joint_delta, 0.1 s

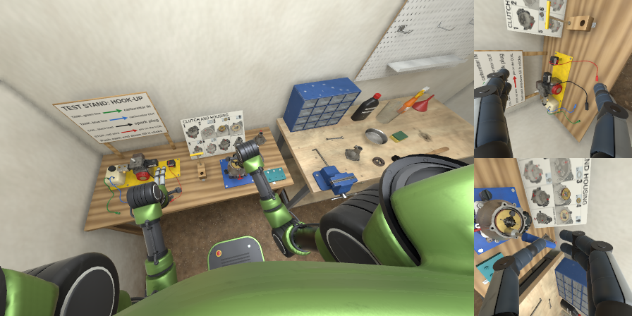R joints -15 0 116 -4 -104 17, 565 -129 1137, 80 -3 -60, 60 -3 80, 21, tips 0 -20 145, 12 19 147, -12 19 147. L joints 4 -18 136 0 -108 0, 446 247 1147, 76 5 -64, -64 -4 -76, 126, tips 0 75 145, 12 -74 147, -12 -74 147. Torso joints 842. Base. Head -12 58. Camera 99 -14 1834, 52 -11 -85, -21 -98 0

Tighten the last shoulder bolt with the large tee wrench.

R630497502602496088499t500500500i500500500m500500500 L499501499499500501500 B500500500
